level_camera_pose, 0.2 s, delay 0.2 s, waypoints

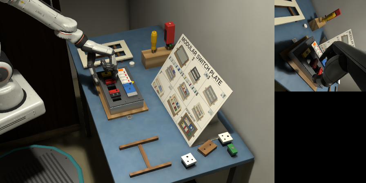R -150 1044 1248, 17 89 -41, 91 2 42, 39, tips 22 25 177, 22 108 178, 9 62 103, -14 58 88, -30 55 81. Base. Camera 1155, 0 67 74, 100 1 0
R463761562517589459591502542039t500500500i500500500m500500500r500500500l500500500 B500500500

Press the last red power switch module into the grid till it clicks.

R461761560510596474589504546039t500499500m500500502r500500505l500500503
